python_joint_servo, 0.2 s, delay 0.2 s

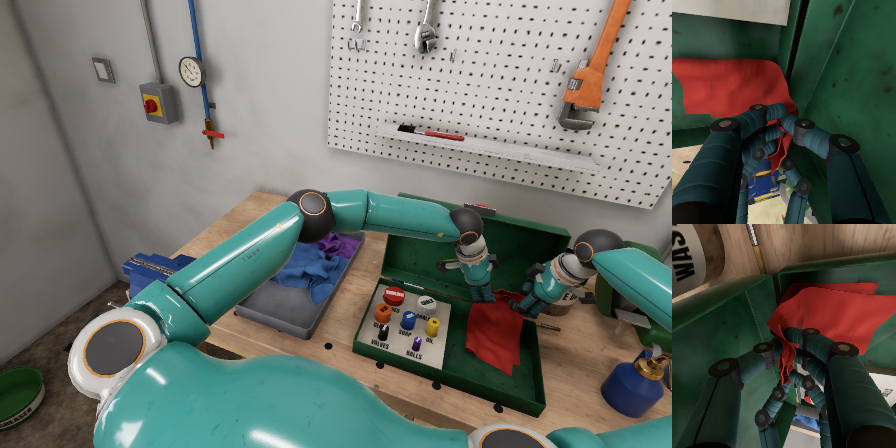R joints 92 94 -65 103 102 -67 -140, 543 -339 103, 32 22 -92, -94 17 -29, 0, tips 0 -6 143, 12 7 145, -12 7 146. L joints 131 8 -96 54 -70 50 72, 550 -269 100, 28 -43 -86, 96 5 28, 0, tips 0 6 143, 12 -6 145, -12 -6 144. Torso joints 426. Base. Camera -130 -84 665, 81 22 -55, 29 -95 5
right.servo_j([1.612, 1.638, -1.135, 1.799, 1.787, -1.172, -2.446])
right.gripper.move(0.000)
right.move_thumb(0.000, -0.006, 0.143)
right.move_index(0.012, 0.007, 0.145)
right.move_middle(-0.012, 0.007, 0.146)
left.servo_j([2.294, 0.146, -1.672, 0.948, -1.215, 0.878, 1.251])
left.gripper.move(0.000)
left.move_thumb(0.000, 0.006, 0.143)
left.move_index(0.012, -0.006, 0.145)
left.move_middle(-0.012, -0.006, 0.144)
torso.move(0.426)
base.move(0.000, 0.000, 0.000)

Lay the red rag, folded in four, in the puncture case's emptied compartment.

right.servo_j([1.582, 1.695, -1.129, 1.880, 1.790, -1.122, -2.419])
right.move_thumb(0.000, 0.009, 0.135)
right.move_index(0.012, -0.005, 0.139)
right.move_middle(-0.012, -0.005, 0.140)
left.servo_j([2.324, 0.174, -1.710, 1.058, -1.254, 0.841, 1.356])
left.move_thumb(0.000, -0.008, 0.135)
left.move_index(0.012, 0.007, 0.139)
left.move_middle(-0.012, 0.004, 0.140)
